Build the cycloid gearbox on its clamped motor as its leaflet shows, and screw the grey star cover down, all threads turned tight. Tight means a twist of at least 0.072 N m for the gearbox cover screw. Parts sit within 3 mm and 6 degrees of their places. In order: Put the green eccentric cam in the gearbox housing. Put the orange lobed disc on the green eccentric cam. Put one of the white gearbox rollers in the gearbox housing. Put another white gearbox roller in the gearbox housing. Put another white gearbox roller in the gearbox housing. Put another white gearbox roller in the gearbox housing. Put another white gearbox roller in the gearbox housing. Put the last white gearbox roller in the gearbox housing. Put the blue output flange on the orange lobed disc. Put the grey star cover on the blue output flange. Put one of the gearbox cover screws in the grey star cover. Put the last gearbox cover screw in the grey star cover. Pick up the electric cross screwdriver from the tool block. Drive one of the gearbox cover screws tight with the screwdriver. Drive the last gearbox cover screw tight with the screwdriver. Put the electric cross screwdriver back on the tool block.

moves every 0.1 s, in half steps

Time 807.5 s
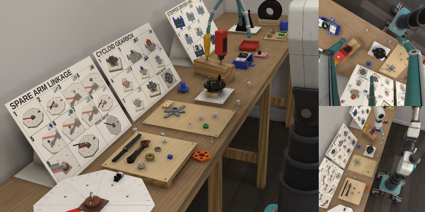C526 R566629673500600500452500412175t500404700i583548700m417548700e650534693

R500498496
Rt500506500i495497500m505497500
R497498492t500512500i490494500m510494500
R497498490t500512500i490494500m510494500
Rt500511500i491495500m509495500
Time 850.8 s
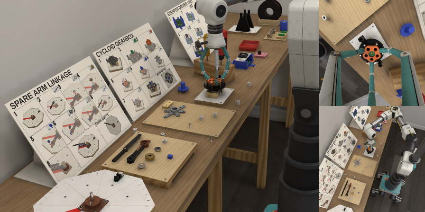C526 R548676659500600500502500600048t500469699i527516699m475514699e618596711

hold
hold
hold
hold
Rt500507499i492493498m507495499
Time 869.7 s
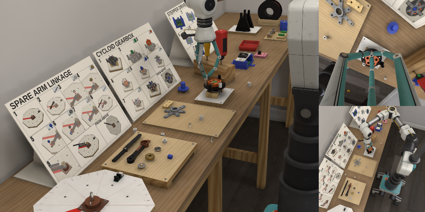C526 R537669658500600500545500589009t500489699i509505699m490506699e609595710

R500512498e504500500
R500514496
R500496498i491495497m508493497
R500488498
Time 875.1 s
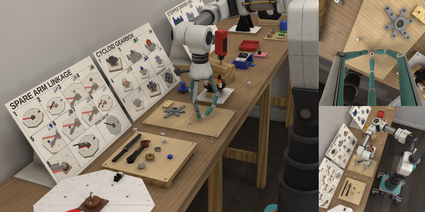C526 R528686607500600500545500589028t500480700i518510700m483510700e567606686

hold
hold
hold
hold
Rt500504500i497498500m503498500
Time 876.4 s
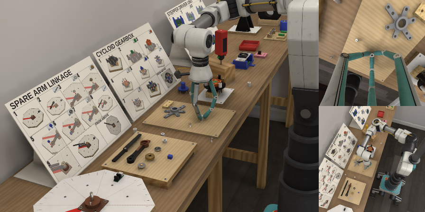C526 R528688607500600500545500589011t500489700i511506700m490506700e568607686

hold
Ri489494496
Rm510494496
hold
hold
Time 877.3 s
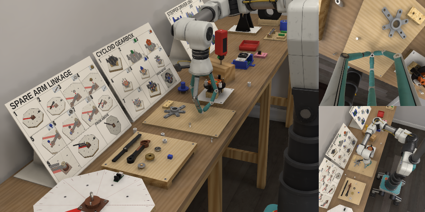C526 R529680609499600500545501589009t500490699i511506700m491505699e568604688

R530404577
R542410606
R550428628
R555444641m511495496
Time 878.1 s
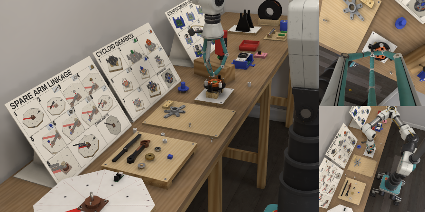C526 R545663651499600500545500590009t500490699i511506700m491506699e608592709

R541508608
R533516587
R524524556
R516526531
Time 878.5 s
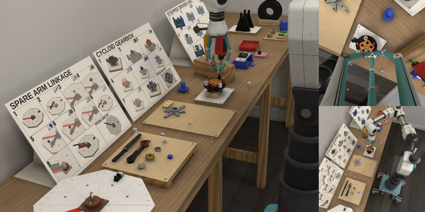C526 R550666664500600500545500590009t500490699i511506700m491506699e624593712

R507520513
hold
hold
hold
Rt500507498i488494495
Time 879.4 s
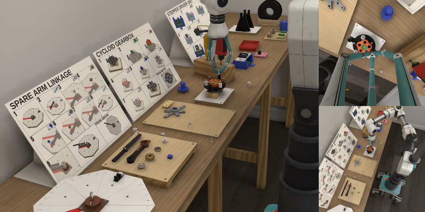C526 R550668666500600500545500589009t500490699i511506699m491506699e626594712

R498508494
R500510496
R500510496
R500510498
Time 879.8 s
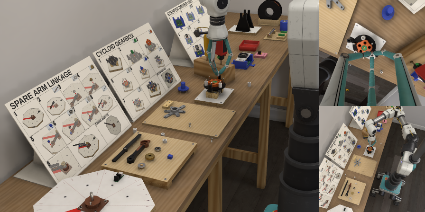C526 R550670665500600500545500589009t500490699i511506699m491506699e625594712

R500510498
R500510498
R500510496
R500512496
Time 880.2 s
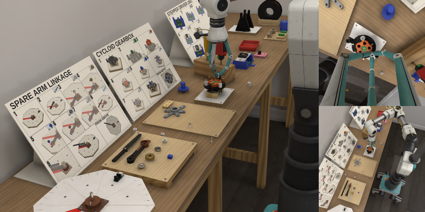C526 R550672666500600500545500589009t500490699i510506699m491506699e625595712

R500512496
R500512498
R500508498
Ri487495495
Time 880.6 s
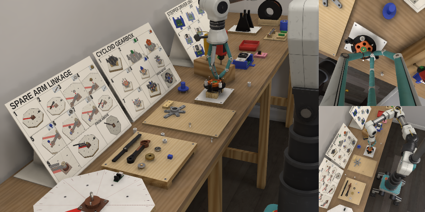C526 R550674665500600500545500589009t500490699i510506699m491506699e625596712

hold
hold
Rt500505498i491496496m508496497
Rt500502499i497498499m503498499
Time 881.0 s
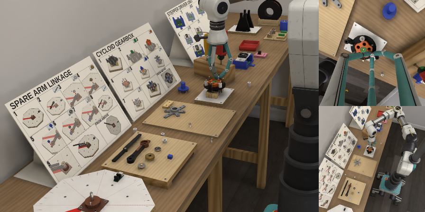C526 R550675666500600500545500589009t500490699i510507699m490506700e625596712

Rt500499500i501500500m499500500
Rt500499500i501500500m499501500
Rt500498500i502501500m499501500
Rt500498500i502501500m498501500
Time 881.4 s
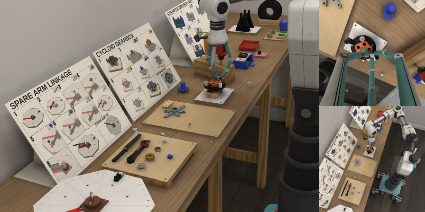C526 R550675666500600500545500589014t500488699i512507699m489507700e625596712

Rt500494500i505503500m495503500
Rt500493500i505503500m494503500
Rt500494500i504502500
hold
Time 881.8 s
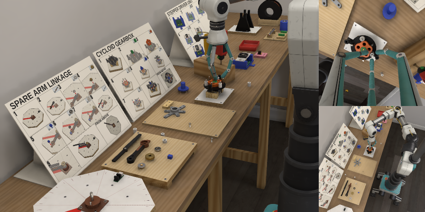C526 R550675666500600500545500589027t500480699i517510699m483510700e625596712

hold
hold
R506476498500502500500
R516456503500504500500
R549452518500514500500
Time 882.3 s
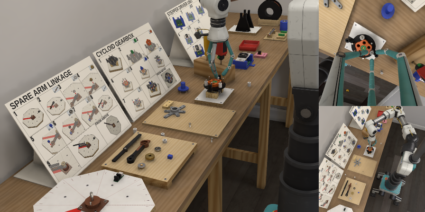C526 R551671666500600500546500589027t500480699i517510699m482510700e626595712

R585466535500524500500
R620490552500532500500
R638510559500538500500
R636532557500538500500
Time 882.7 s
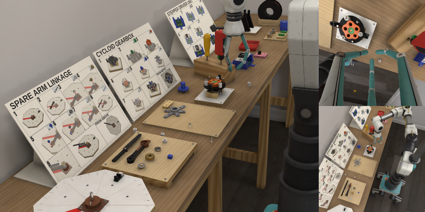C526 R570670675499600500561500579027t500480699i517510699m482510700e648593711

R622550552500538498500
R593564538500532498500
R564570525500526498500
R537564513500518500500
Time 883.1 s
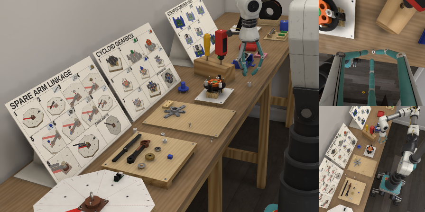C526 R585680681500600500574500567027t500480699i517510699m482510700e668591705

R518550505500512500500
R508530501
R502514498
R500504498500502500500
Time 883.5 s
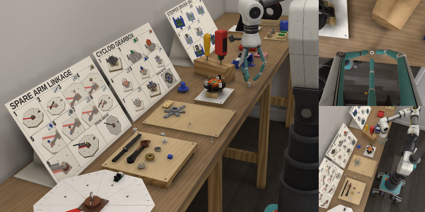C526 R586686682500600500577500564027t500480699i517510699m482510700e670591704

hold
hold
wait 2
R500508498
R500520498
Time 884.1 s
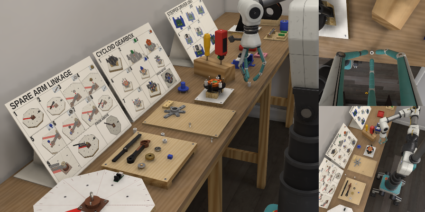C526 R586686682500600500577500564027t500480699i517510699m482510700e669591704

R500526498
R500526496
R500516496
hold
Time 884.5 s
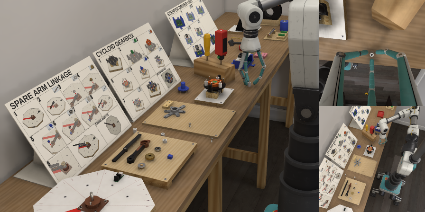C526 R586690682500600500577500564027t500480699i517510699m482510700e668592705

hold
hold
hold
Rt500504500i496497500m505497500
hold
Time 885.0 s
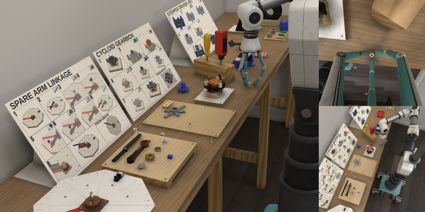C526 R586691682500600500577500564023t500482699i516509700m485509700e668592705

Rt500504500i496497500m505497500
Rt500504500i496498500m505497500
Rt500504500i496498500m505497500
Rt500504500i496498500m505497500
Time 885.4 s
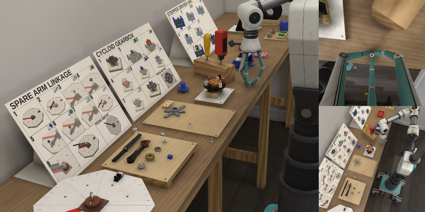C526 R586691682500600500577500564012t500487699i511506700m490506700e668592705

Rt500504500i496497500m505497499
Rt500503499i496498498m505497498
Rt500507497i490495496m510494495
Rt500508497i489494495m511493495
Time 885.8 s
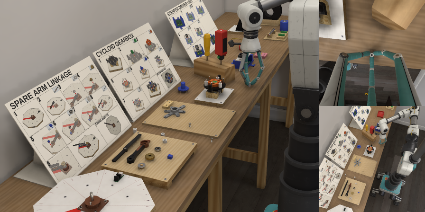C526 R586691682500600500577500564009t500488699i510506699m492505700e668592705

Rm511494495
Rt500507498
hold
Rm510495496
hold
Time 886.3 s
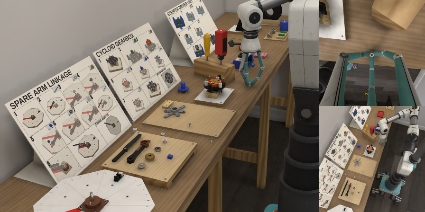C526 R586691682500600500577500564009t500488699i510506699m492505699e668592705

hold
R498472496502506500500
R495444494502512500500
R481412484500526500500
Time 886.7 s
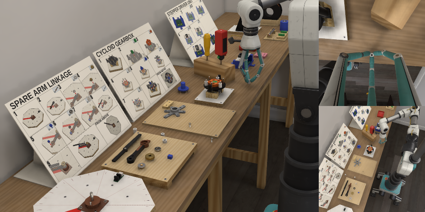C526 R586686681500600500580500561009t500488699i510506699m492505699e669592705

R464394471500538500500
R434390449500548500500e430498526
R409400428500554500500e381498534
R393424415500556498500i490493496
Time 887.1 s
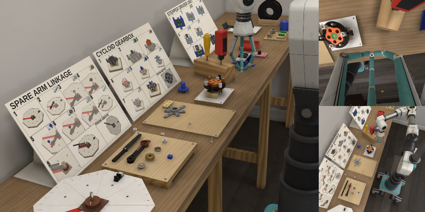C526 R575669673499600500593501537009t500488699i510506699m492505699e659591708

R389448413500554498500
R398474418500546498500
R415492431500538500500
R440510449500528502500
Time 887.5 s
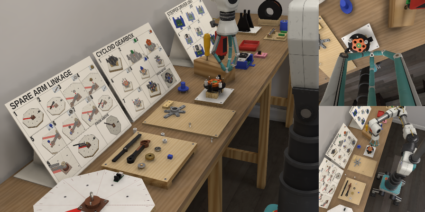C526 R559665661501600500599499513009t500488699i510506699m492505699e632592712

R464520469500520502500
R483518483
hold
hold
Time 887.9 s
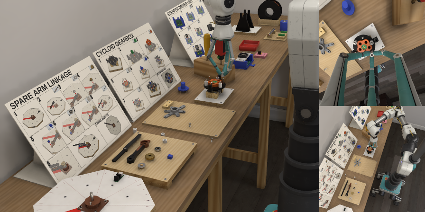C526 R555668659500600500600500506009t500488699i510506699m492505699e625594712

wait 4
R500500496
R500504496
R500508494
R502510496
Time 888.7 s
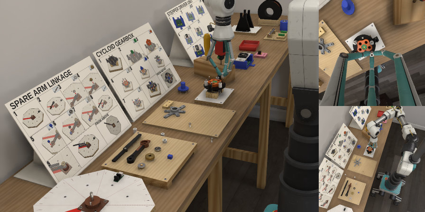C526 R555669658500600500600500506009t500488699i510506699m492505699e625594712

R502510496
R500510498
R500510498
R500512498
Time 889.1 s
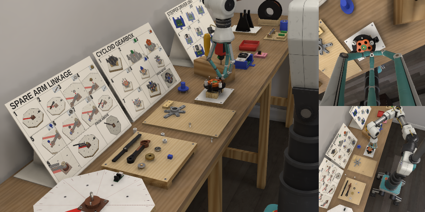C526 R555671658500600500600500506009t500488699i510506699m492505699e625595712

R500512496
R500512496
R500512498
R500510498
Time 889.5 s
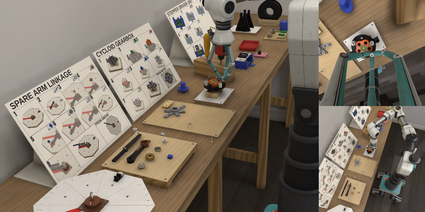C526 R555673658500600500600500506009t500488699i510506699m492505699e625596712

R500508498
hold
hold
hold
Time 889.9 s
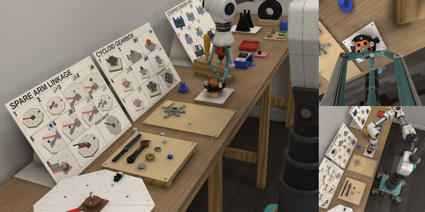C526 R555675658500600500600500506009t500488699i510506699m492505699e625597712

hold
Rt500504499i495496498m505497498
Rt500499500i500500501m500500501
Ri501500500m499500500
Rt500498500i501501500m499501500
Rt500498500i502501499m499501499
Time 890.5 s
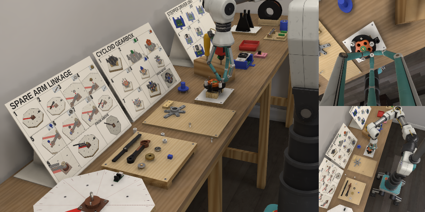C526 R555675658500600500600500506013t500486699i512507700m490506700e625597712

Rt500497500i503501500m498501500
Rt500494500i506503500m492504500
Rm493504500
hold
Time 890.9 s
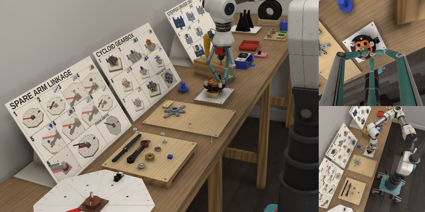C526 R555675658500600500600500506026t500480699i517510700m483510700e625597712

hold
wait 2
R497476492e498488500
R489454483e484482499
R466448455e440482493
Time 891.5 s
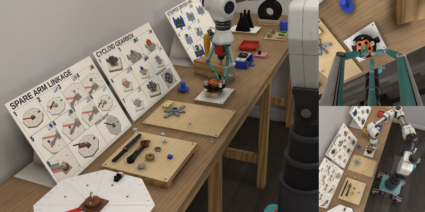C526 R555672658500600500600500506028t500480699i518510700m482510700e624595712

R440456423e397490486
R414470393e350496468
R402480374e331500452
R395490365
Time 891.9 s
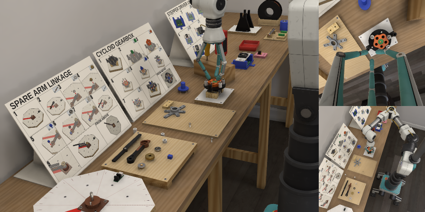C526 R543666643500600500600500506028t500480699i518510700m482510700e602594708

R393496361
R391502361
R391506361
R393512361
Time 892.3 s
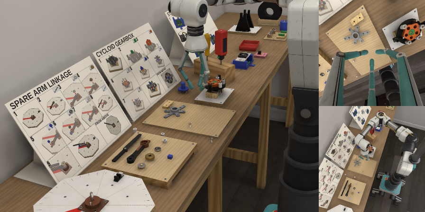C526 R524666621501600500600499506028t500480699i518510700m482510700e574595694

R393518363
R395526363500500502500
R396532367
R404542376
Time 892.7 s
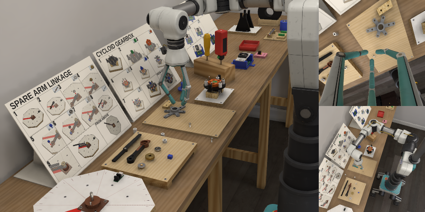C526 R506670599501600500600499506028t500480699i518510700m482510700e554598673

R415550391
R435558414
R453562438
R473556464
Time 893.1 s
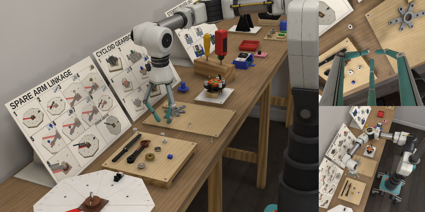C526 R494679584501600500600499506028t500480699i518510700m482510700e545603657

R487546481
R495528494
hold
hold
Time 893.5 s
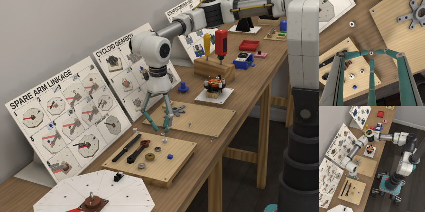C526 R492685582500600500600500506028t500480699i518510700m482510700e544606654

hold
hold
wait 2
R500510496
R500522494
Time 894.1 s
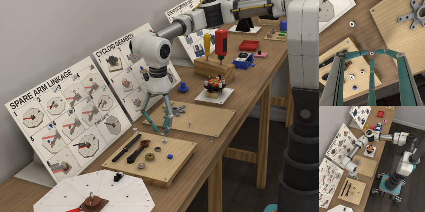C526 R492686582500600500600500506028t500480699i518510700m482510700e544606654

R500528494
R500526496
R502518498
hold
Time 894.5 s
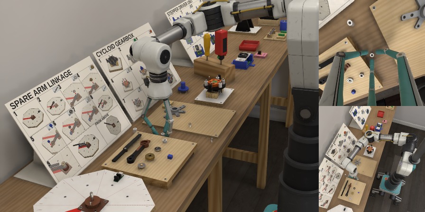C526 R492690582500600500600500506028t500480699i518510700m482510700e544608653

hold
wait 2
Rt500504500i495498500m505497500
hold
Rt500504500i495498500
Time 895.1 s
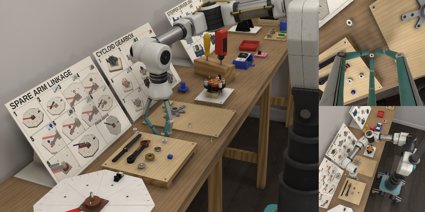C526 R492691582500600500600500506020t500483699i514508700m486508700e544609653

Rt500504500i495497500m505497500
Rt500504500i496497500m505497500
Rt500504500i495497500m505497500
Rt500504501i495497500m501499500
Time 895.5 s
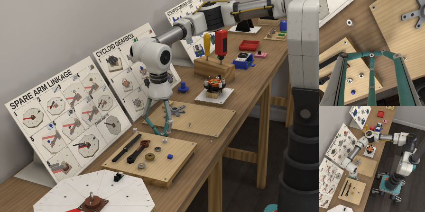C526 R492691582500600500600500506011t500487700i510506700m490506700e544609653

Rt500503499i495497498m505497498
Rt500507497i490494495m511494495
Rm511494495
Rt500505498i493496497m508495497
